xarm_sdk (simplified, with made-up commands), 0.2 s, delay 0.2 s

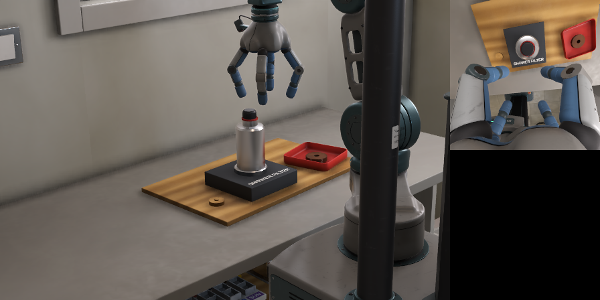R 520 -140 265, 0 0 -100, -76 -65 0, 89, tips 0 -54 157, 54 0 157, 0 54 157, -54 0 157. Base. Camera -704 939 702, 74 -58 -33, -62 -78 -3
arm.set_servo_cartesian([520.4, -140.2, 264.5, -179.9, -0.3, -49.3])
arm.set_gripper_position(472)
arm.move_thumb(0.0, -54.1, 157.5)
arm.move_index(53.9, 0.0, 156.9)
arm.move_middle(0.0, 53.9, 157.1)
arm.move_ring(-54.0, 0.0, 157.1)
base.move(0.0, 0.0, 0.0)

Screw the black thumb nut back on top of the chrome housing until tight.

arm.set_servo_cartesian([486.0, -133.4, 261.7, -180.2, 0.1, -49.3])
arm.set_gripper_position(474)
arm.move_thumb(0.0, -54.6, 157.4)
arm.move_index(54.4, 0.0, 156.9)
arm.move_middle(0.0, 54.5, 157.1)
arm.move_ring(-54.6, 0.0, 157.2)
